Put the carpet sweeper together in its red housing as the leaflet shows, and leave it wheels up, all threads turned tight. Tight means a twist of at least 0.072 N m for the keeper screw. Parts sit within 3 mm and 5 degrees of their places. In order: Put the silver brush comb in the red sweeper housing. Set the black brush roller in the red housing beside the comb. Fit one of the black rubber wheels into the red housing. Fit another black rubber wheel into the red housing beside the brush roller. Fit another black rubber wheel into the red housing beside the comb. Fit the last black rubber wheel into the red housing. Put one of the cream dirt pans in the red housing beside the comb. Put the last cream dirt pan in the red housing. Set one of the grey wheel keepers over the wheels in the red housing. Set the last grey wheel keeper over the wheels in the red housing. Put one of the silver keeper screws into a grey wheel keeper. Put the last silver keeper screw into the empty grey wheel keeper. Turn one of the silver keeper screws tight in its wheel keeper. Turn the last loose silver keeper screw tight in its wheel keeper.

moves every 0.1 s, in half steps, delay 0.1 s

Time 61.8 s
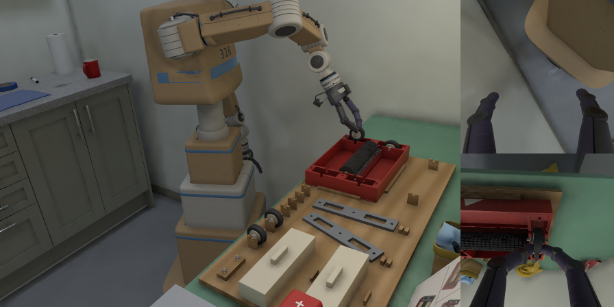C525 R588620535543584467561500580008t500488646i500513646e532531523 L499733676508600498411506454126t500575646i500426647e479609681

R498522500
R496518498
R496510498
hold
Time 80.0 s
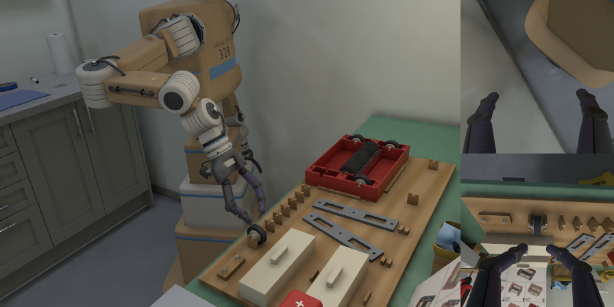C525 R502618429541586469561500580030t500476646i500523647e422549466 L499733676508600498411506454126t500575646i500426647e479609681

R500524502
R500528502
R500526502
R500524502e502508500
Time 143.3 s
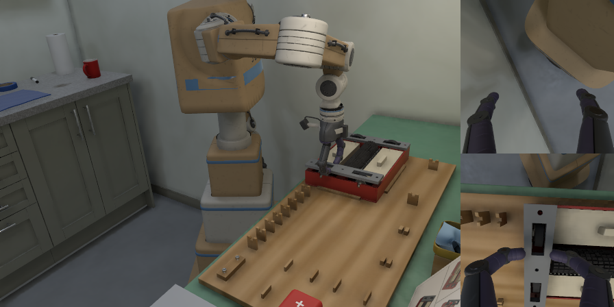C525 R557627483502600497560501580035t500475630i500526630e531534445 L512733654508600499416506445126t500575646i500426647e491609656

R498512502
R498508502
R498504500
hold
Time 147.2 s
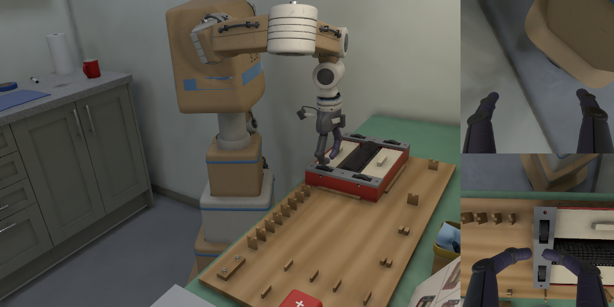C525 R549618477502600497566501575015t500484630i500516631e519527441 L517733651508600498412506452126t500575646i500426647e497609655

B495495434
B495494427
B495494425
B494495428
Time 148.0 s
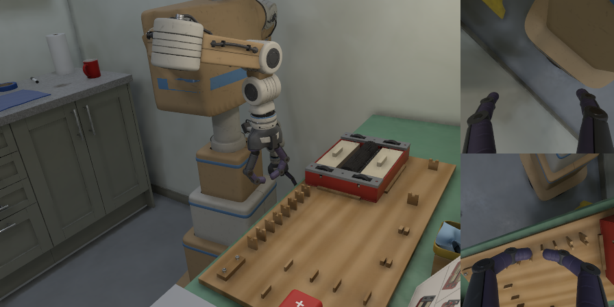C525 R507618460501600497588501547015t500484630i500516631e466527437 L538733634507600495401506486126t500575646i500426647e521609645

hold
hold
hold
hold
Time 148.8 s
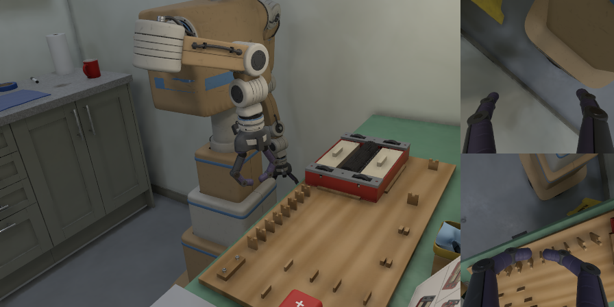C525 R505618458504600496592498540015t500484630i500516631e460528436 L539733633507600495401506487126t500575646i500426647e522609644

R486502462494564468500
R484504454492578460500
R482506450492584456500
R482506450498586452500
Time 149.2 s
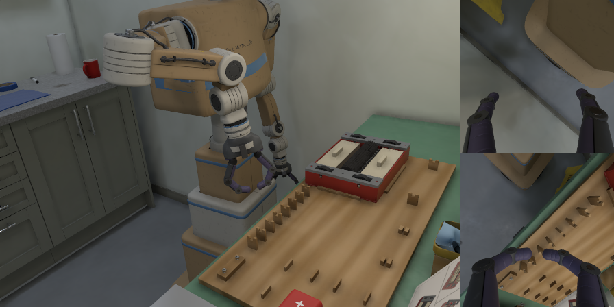C525 R503620450523596486597476495015t500484630i500516631e442534435 L539733633507600495401506487126t500575646i500426647e521609644

R484506448504586446500
R482506448512582440500
R482506448516576436500
R482504444518576432500
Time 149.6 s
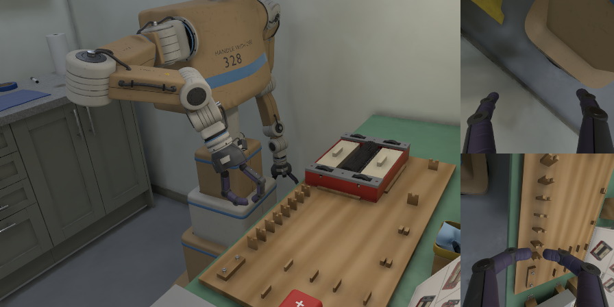C525 R501621438545585471562447442015t500484630i500516631e418541443 L539733633507600495401506487126t500575646i500426647e522609644

R484504444518572434500
R482504442524568430500
R480504442530560424500e494504502
R482504442532552420500
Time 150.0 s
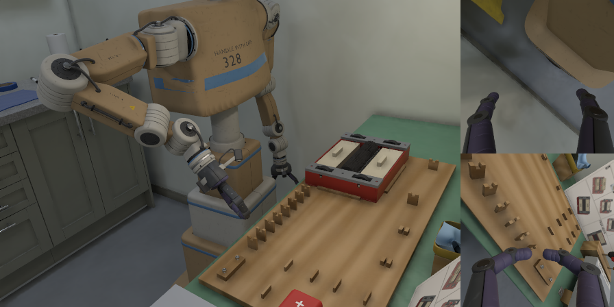C525 R498623426561566456498446416015t500484630i500516631e409542448 L539733633507600495401506487126t500575646i500426647e522609644

R484504446532544420500
R488504452530540426500e550544478
R492504462528534436500e540556486
R494504474522526450500e528552494
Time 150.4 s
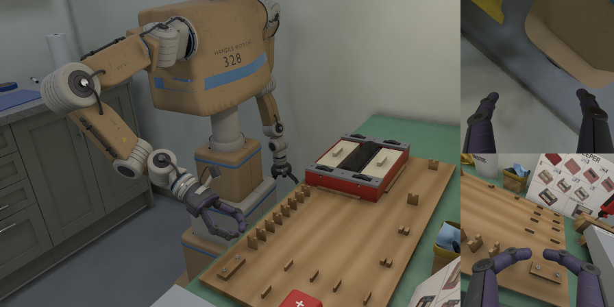C525 R495624415574542447451480415015t500484630i500516631e417549444 L539733633507600495401506487126t500575646i500426647e522609644

R498500484514518464500
R500498492506510482500
hold
R500498502498500498500
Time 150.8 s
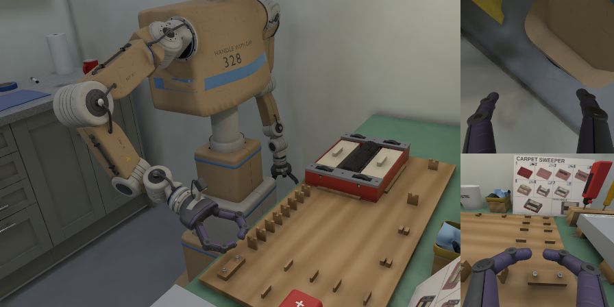C525 R494624411576532443439500420015t500484630i500516631e419554444 L539733633507600495401506487126t500575646i500426647e522609644

R500498504
hold
hold
hold
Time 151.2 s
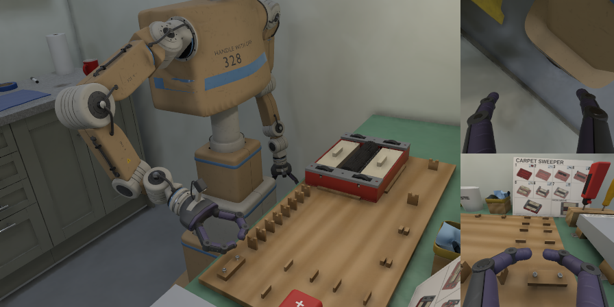C525 R494624411576531443440500420015t500484630i500516631e420555444 L539733633507600495401506487126t500575646i500426647e522609644

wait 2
R498514506
R496532508
R494542510
R494540510e508540510
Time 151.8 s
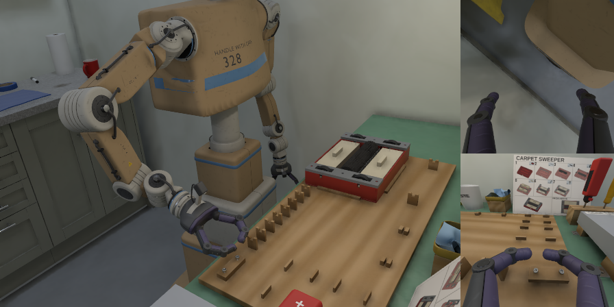C525 R494629412576531443440500420015t500484630i500516631e422560444 L539733633507600495401506487126t500575646i500426647e522609644

R496532508e502532510
R496522504e500522508
R500510502
hold
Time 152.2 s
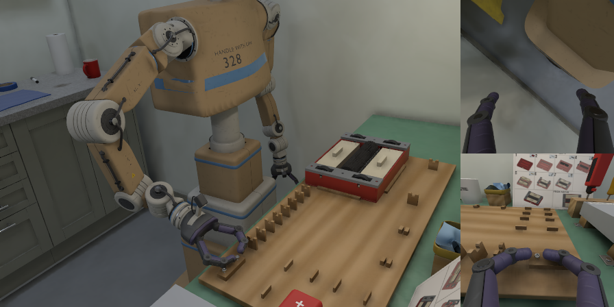C525 R493636413576531443440500420015t500484630i500516631e423565446 L539733633507600495401506487126t500575646i500426647e521609644

hold
Rt500505500i500495500
hold
Rt500505500i500495500
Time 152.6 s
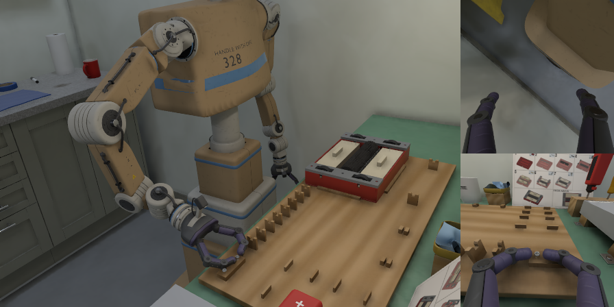C525 R493636413576531443440500420011t500486630i500514631e423565446 L539733633507600495401506487126t500575646i500426647e521609644

Rt500504500i500495500
Rt500499499i500499499
Rt500500498i500496497
hold
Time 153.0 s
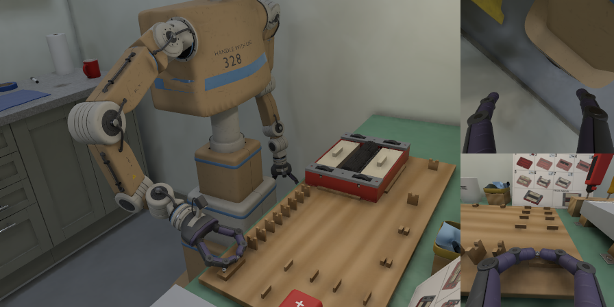C525 R493636413576531443440500420006t500488630i500511631e423565446 L539733633507600495401506487126t500575646i500426647e521609644

Rt500503499
Ri500497499
hold
hold
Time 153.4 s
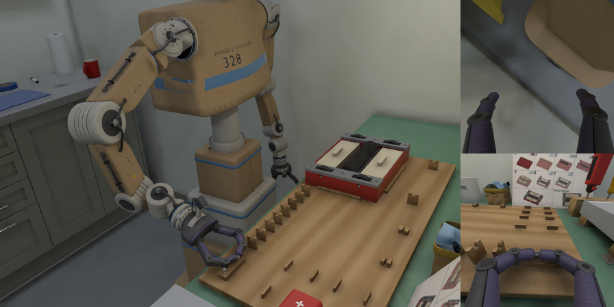C525 R493636413576531443440500420004t500489630i500510630e423565446 L539733633507600495401506487126t500575646i500426647e521609644

hold
hold
R500486502
R500476502
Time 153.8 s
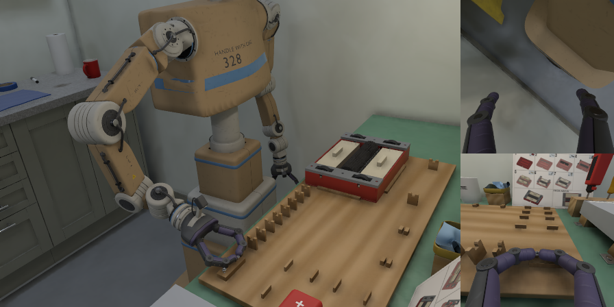C525 R493635413576531443440500420003t500490630i500509630e423564446 L539733633507600495401506487126t500575646i500426647e521609644

R500466502
R500462502500500500500t500502499i500497499
R500460502
R500462502
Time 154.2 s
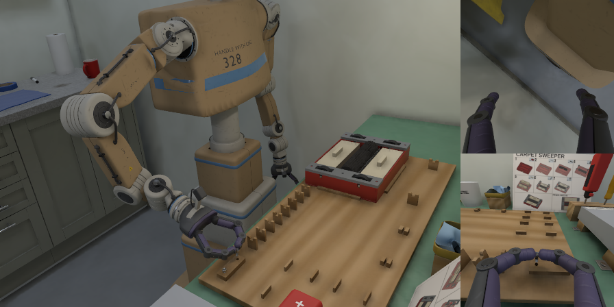C525 R493628413576531442439500420003t500490630i500509630e420559445 L539733633507600495401506487126t500575646i500426647e521609644

R500476502
R500488502
hold
hold
hold
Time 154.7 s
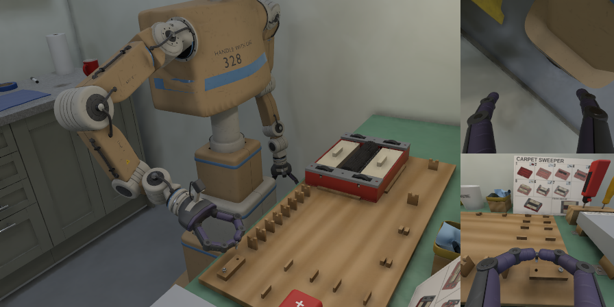C525 R493626413576531443440500420003t500490630i500509630e418556445 L539733633507600495401506487126t500575646i500426647e521609644

hold
R498496504
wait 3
R510490514500496500500
R524482528500492500500
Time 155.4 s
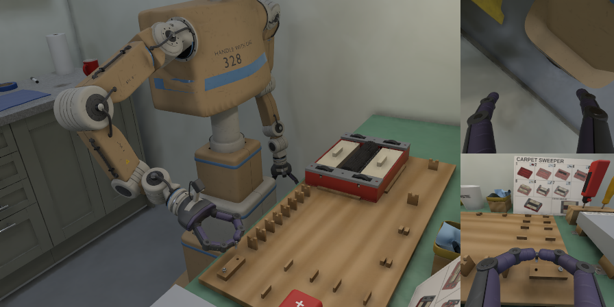C525 R493625414576531443440500420003t500490630i500509630e418556445 L539733633507600495401506487126t500575646i500426647e521609644

R538472542500486500500
R546468550500482498500
R552468556500480498500
R554474556500480498500
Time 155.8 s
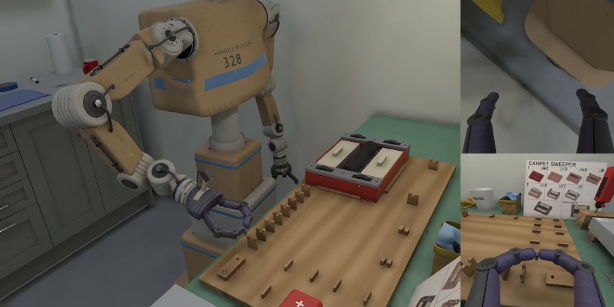C525 R502620423582531452449500414003t500490630i500509630e418554444 L539733633507600495401506487126t500575646i500426647e521609644

R560482564500476498500
R568488572500474498500
R572494578500472498500
R574496578500472498500e534524492
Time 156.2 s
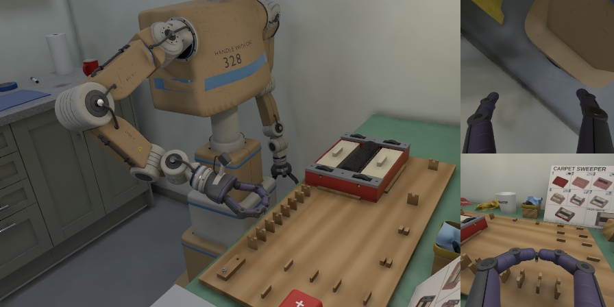C525 R514618436589530464463501407003t500490630i500509630e421557444 L539733633507600495401506487126t500575646i500426647e521609644

R572498578500472498500e538522490
R574498578500472500500
R574498580500470500500
R574496580500470498500
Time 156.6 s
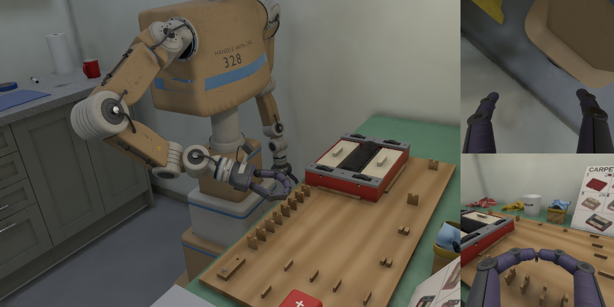C525 R529618452594529482481501402003t500490630i500509630e430563442 L539733633507600495401506487126t500575646i500426647e521609644

R572496578500472498500
R576496578500472498500
R576498578500472500500e566518496
R576498580502472500500e572516498
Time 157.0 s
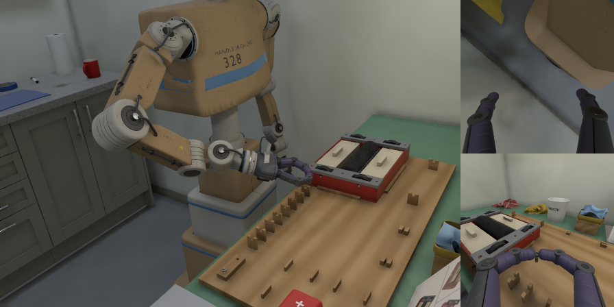C525 R547618470596527504503501400003t500490630i500509630e441568442 L539733633507600495401506487126t500575646i500426647e522609644

R574496580502472500500e574514500
R572498578500472498500e574514504
R574496578500472498500
R576498578500472500500
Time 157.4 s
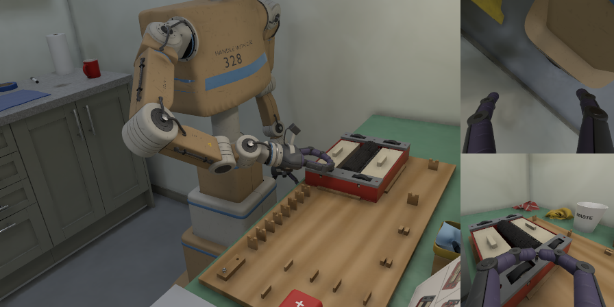C525 R562618487594526522523501403003t500490630i500509630e457572443 L539733633507600495401506487126t500575646i500426647e521609644

R574496578500472500500
R574496578500472500500e588504524
R574498578500472500500e592500530
R574498576500472498500e590498536
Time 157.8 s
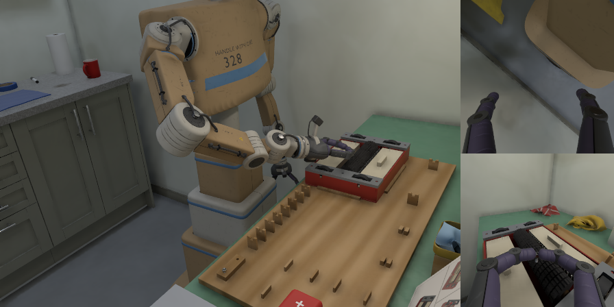C525 R576618501589526538539501408003t500490630i500509630e475573448 L539733633507600495401506487126t500575646i500426647e522609644

R574498578500472498500
R572496576498474500500
R568496572498474500500
R558496560500478500500e560512560
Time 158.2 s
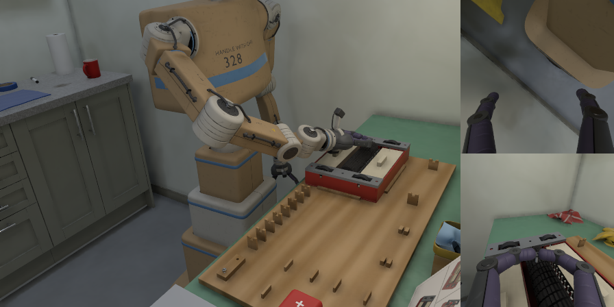C525 R593618519579525557558500419003t500490630i500509630e492574459 L539733633507600495401506487126t500575646i500426647e521609644

R544496546500484500500e542516552
R528498532500490500500
R512498516
hold
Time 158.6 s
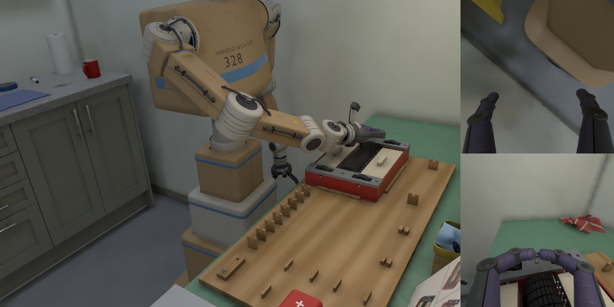C525 R599618527573524563565501424003t500490630i500509630e498576467 L539733633507600495401506487126t500575646i500426647e521609644

R498496500
R498496498
hold
hold
hold
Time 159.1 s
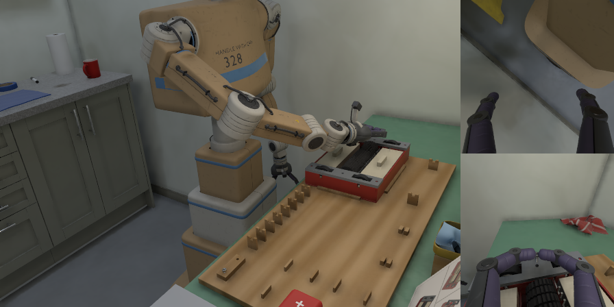C525 R600618527574525563565500424003t500490630i500509630e499576467 L539733633507600495401506487126t500575646i500426647e521609644

hold
hold
hold
R496498498
R496498496
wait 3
R500506502
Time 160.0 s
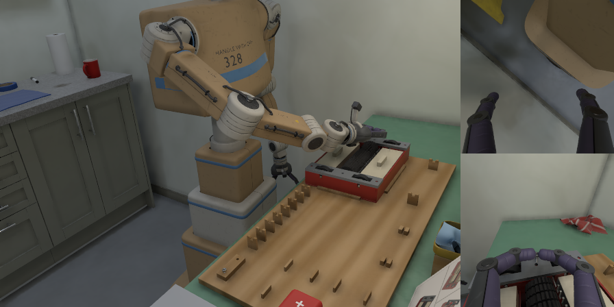C525 R599618526574525563565500424003t500490630i500509630e498576467 L539733633507600495401506487126t500575646i500426647e521609644

R502514504
R504514504
R504510504
R502506504
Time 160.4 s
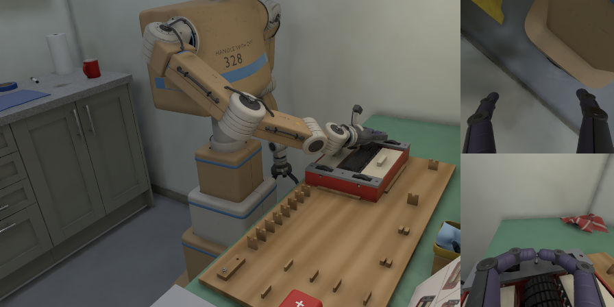C525 R601621527574524563565501424003t500490630i500509630e499577470 L539733633507600495401506487126t500575646i500426647e521609644

R500506504
hold
hold
R498500500
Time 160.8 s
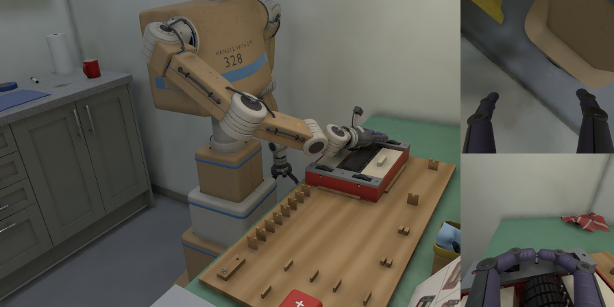C525 R601622528574524563565500424003t500490630i500509630e500578471 L539733633507600495401506487126t500575646i500426647e521609644

R498502498
R496504498
R496504500
R496502500
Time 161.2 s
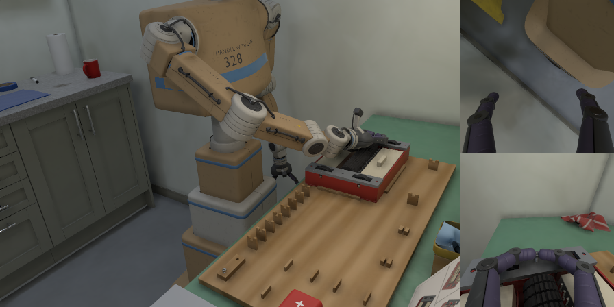C525 R601623528574524563565500424003t500490630i500509630e500578472 L539733633507600495401506487126t500575646i500426647e521609644

hold
hold
Rt500501499i500498499
Rt500501500i500499500
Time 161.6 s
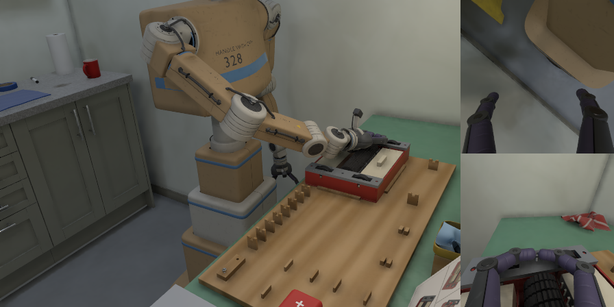C525 R601624528574524563565500424003t500490630i500509630e500579472 L539733633507600495401506487126t500575646i500426647e521609644

Rt500498500i500502500
Rt500495500i500505500
Rt500494500i500506500
Ri500505500
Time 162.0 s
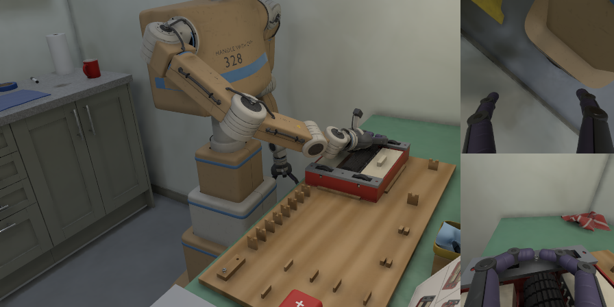C525 R601624528574525563565500424012t500485630i500514630e500579472 L539733633507600495401506487126t500575646i500426647e521609644

hold
hold
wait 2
R494480496
R488464490500502500500
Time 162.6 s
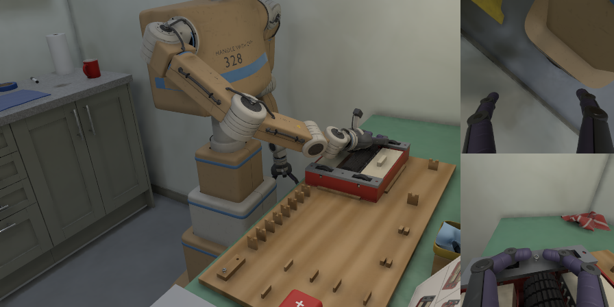C525 R601624528574525563565500424015t500484630i500516630e499578471 L539733633507600495401506487126t500575646i500426647e521609644

R466466468500510500500
R442480442500518500500e436494432
R422492420500524500500e414498428
R412494410500528500500e400498429
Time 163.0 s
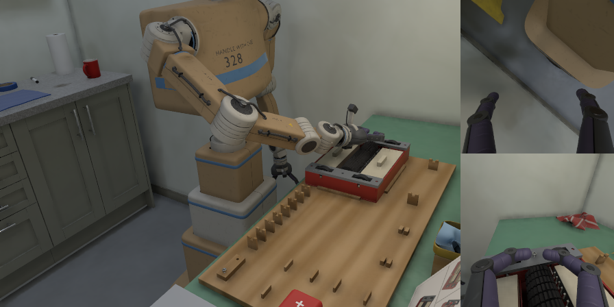C525 R593618519579525556558500418015t500484630i500516630e488576458 L539733633507600495401506487126t500575646i500426647e522609644

R406496406500530500500e392500439
R406498406502530500500e392496449
R408498406502530500500
R410498406500530500500
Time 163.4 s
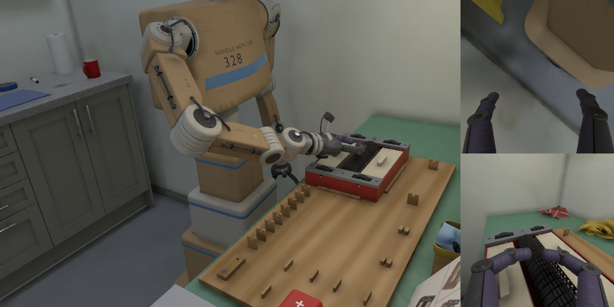C525 R575618499589526538539501408015t500484630i500516630e466575447 L539733633507600495401506487126t500575646i500426647e521609644

R410496404500530500500
R408496404500532500500e402474482
R408498406500532502500
R412498410500530502500
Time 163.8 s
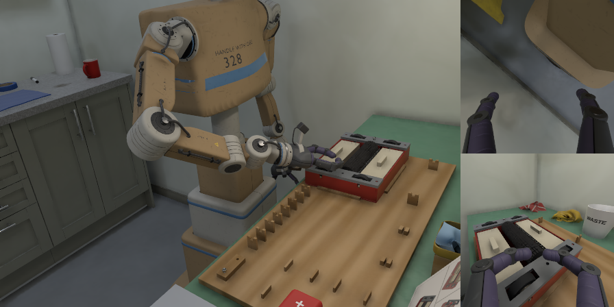C525 R554618476595528515515501401015t500484630i500516630e445570442 L539733633507600495401506487126t500575646i500426647e522609644

R412500408500530500500
R412500408500530500500
R412504410500530500500
R416504412498530500500
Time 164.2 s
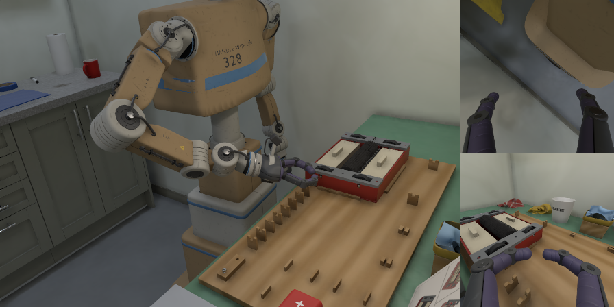C525 R539618459596529498497502400015t500484630i500516630e429564443 L539733633507600495401506487126t500575646i500426647e522609644

R420506414498530500500
R420506414500530500500
R418506416500528502500
R418508416500528502500
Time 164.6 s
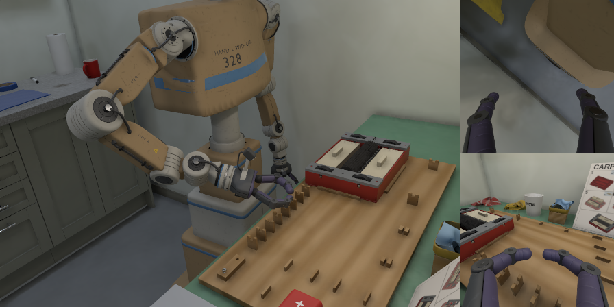C525 R522620440593529478477502403015t500484630i500516630e421558444 L539733633507600495401506487126t500575646i500426647e522609644

R420508416498530500500
R420508416498530500500
R418508414498530502500
R420508416500530502500
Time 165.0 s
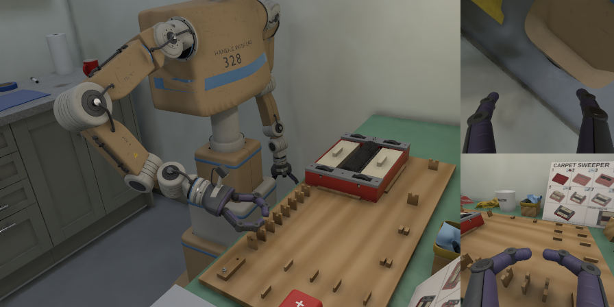C525 R505622421587530460458501409015t500484630i500516630e417554445 L539733633507600495401506487126t500575646i500426647e522609644

R428506422500528502500
R440506436500522502500
R454504452498518502500
R468502468498512500500
